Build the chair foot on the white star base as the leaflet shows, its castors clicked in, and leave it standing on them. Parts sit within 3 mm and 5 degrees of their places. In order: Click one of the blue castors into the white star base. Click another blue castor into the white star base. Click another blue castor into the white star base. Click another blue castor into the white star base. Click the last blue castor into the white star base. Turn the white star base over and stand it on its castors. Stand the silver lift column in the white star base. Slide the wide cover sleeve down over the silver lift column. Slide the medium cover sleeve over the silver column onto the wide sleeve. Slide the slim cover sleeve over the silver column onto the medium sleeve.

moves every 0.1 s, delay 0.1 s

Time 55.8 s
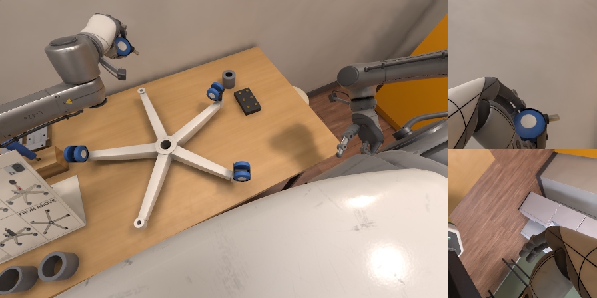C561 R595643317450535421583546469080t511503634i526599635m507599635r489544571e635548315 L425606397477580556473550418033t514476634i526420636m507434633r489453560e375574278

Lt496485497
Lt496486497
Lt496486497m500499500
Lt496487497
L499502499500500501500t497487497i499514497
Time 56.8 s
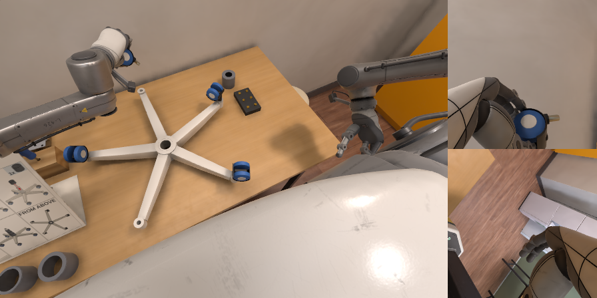C561 R595643317450535421583546469080t511503634i526599635m507599635r489544571e635548315 L422620399457572554465542416033t514477634i526421636m507435632r489453560e381580281

L499537503498496529500t497484496
L499541502498496528500t497484496
L499544501498497525500t496483496i498516496e534520515
L499539500499498516500t496481496i497517496e528518510
L500530499t496481496m500501500
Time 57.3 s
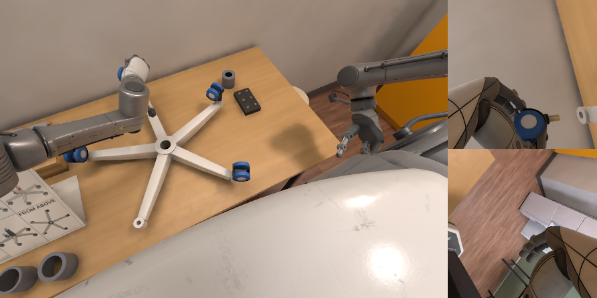C561 R595644317450535421583546469080t511503634i526599635m507599635r489544571e635548315 L420640400427547549455521413033t514477634i527421636m507435632r489453560e396588288

L499516498t496481496
L500504497t496481496
Lt496481496
L500499499t496482496
Lt496483496i498516496m500499500
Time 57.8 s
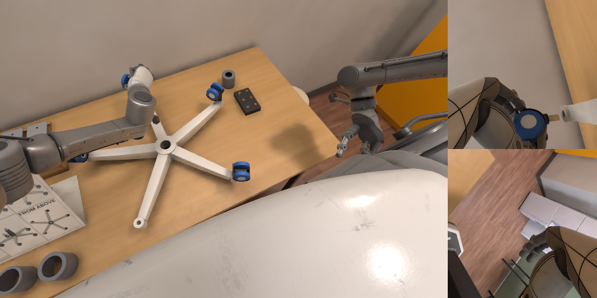C561 R595643317450535421583546469080t511503634i526599635m507599635r489544571e635548315 L421645400426547549455521413032t514477634i526421636m507435632r489453560e398591288

Lt496483496
L500499499t496484496
L501501500t497483496m500501500
L502504502t497481496i498517496
L502505501t497479495i498518495m499502499
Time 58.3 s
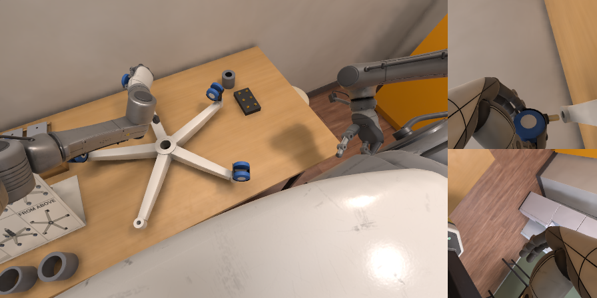C561 R595643317450535421583546469080t511503634i526599635m507599635r489544571e635548315 L421645401427547549455521413033t514477634i526421636m507435632r489453560e398591288

L501505500t496479495
L500506499t496480496i498518496m500501500
L499508498t496480495
L499510498t496479494i498519495m500501500
L500510498t496480495i498519495
